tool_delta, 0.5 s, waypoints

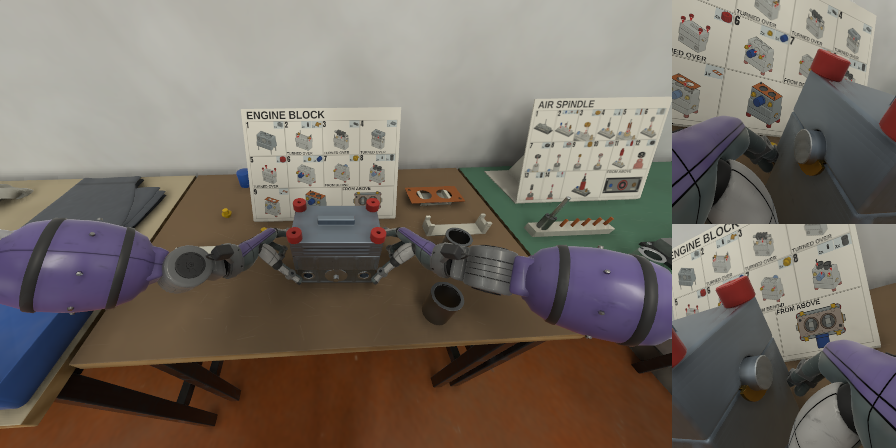R 85 415 311, -81 59 0, 0 0 100, 96, tips 15 -13 123, 23 106 124, 7 106 125, -10 40 66. L -81 416 311, 81 59 0, 0 0 -100, 96, tips 15 12 123, 23 -106 124, 6 -107 126, -10 -41 66. Base. Head 0 45. Camera 1265, 0 71 71, 100 0 0

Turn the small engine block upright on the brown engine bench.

R501500519500500500500t500500501i501499500m500499500r500500499 L500500519500500500499t500500500i502501501m500500500r500500499 B500500500 E500500
